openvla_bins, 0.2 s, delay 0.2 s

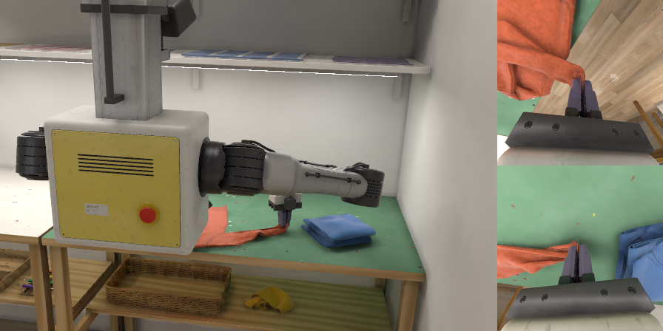R 115 181 1616, -3 96 29, 94 -7 33, 3. L -213 211 1428, -3 96 29, 28 28 -92, 4. Base. Camera 1456, 3 -96 -29

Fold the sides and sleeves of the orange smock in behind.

128 128 128 128 128 128 0 128 128 128 128 128 128 16 128 128 128
